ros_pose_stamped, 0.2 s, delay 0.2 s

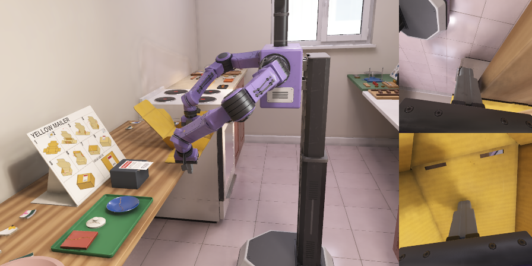R 491 -53 855, 0 0 -100, -100 0 0, 0. L 423 257 817, 0 -50 -86, 100 1 0, 0. Base. Camera 29 1652 1439, 23 -93 -30, -97 -23 -5
right_pose: {position: {x: 0.4912, y: -0.0529, z: 0.8549}, orientation: {x: -0.708, y: 0.706, z: -0.001, w: 0.001}}
right_gripper: {position: 0.0000}
left_pose: {position: {x: 0.4228, y: 0.2568, z: 0.8166}, orientation: {x: 0.680, y: 0.685, z: -0.184, w: 0.184}}
left_gripper: {position: 0.0000}
base: {forward: 0.0000, left: 0.0000, turn_left: 0.000}

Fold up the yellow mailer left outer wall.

right_pose: {position: {x: 0.4906, y: -0.0543, z: 0.8465}, orientation: {x: -0.708, y: 0.706, z: 0.002, w: 0.000}}
left_pose: {position: {x: 0.4268, y: 0.2306, z: 0.8813}, orientation: {x: 0.680, y: 0.686, z: -0.182, w: 0.184}}
base: {forward: 0.0000, left: 0.0000, turn_left: 0.001}
